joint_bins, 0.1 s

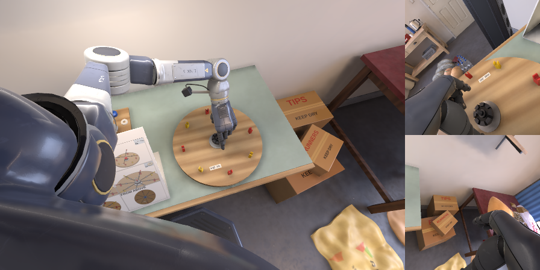R joints 91 85 -41 108 90 -102 14, 363 -402 1252, 0 0 -100, 100 0 0, 96, tips 15 -12 123, 21 106 124, 4 106 125, -13 107 122, -28 104 102. L joints 31 68 -103 63 -68 80 68, 429 121 864, 0 0 -100, 75 66 0, 70, tips 15 12 123, 15 -104 124, 6 -43 76, -10 -41 66, -22 -39 60. Torso joints 663. Base. Head 25 62. Camera 92 26 1505, 42 20 -88, 42 -91 0

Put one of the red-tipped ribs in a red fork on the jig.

128 128 128 128 128 128 128 255 128 128 128 128 128 128 128 128 128 128 128 128 128 128 128 130 129 128 130 128 129 128 176 129 125 129 128 133 129 128 128 128 128 128 128 128 128 128 128 128 128 128 128 128
